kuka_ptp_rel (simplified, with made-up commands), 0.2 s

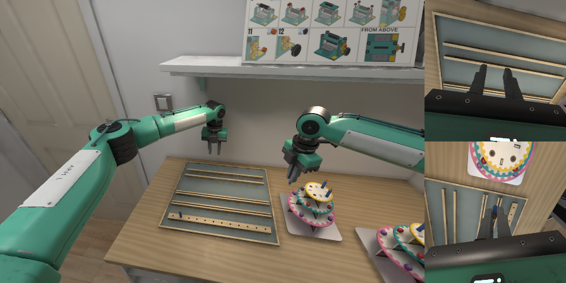R joints 96 43 -90 104 96 -93 -51, 574 -193 208, 0 1 -100, -92 -38 0, 8. L joints 90 15 -92 57 91 -89 43, 755 98 147, 0 -1 -100, 2 -100 1, 30. Torso joints 664. Base. Camera 145 13 614, 82 13 -55, 15 -99 0

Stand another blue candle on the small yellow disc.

R: PTP_REL {A1 1.08, A2 4.43, A3 -0.92, A4 -2.50, A5 0.28, A6 -0.40, A7 -6.95}
R: GRIP(5.0)
L: PTP_REL {A1 0.15, A2 0.01, A3 0.06, A4 -0.02, A5 0.08, A6 -0.15, A7 -0.03}
SET_torso({t1 -2.2})
